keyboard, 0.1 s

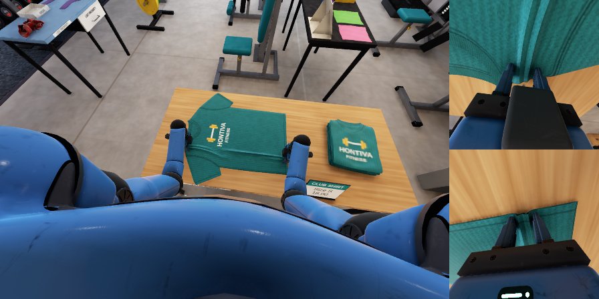R 378 870 355, 0 100 1, -15 1 -99, 36. L -239 870 446, 0 100 0, -14 0 -99, 42. Base. Camera 885, 0 90 44, 100 0 0

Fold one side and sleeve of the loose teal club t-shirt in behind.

R> x2 L> x6
